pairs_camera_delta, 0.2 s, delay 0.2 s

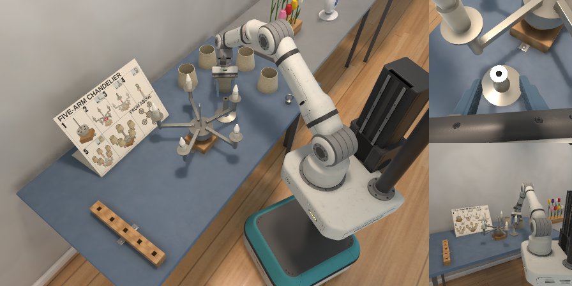R 47 -218 1478, 2 97 25, -100 2 1, 55. Base. Camera 1157, -2 -61 -79

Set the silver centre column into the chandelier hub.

position x=+2 y=+35 z=+9 rotation rx=-0.1 ry=+0.0 rz=-0.3
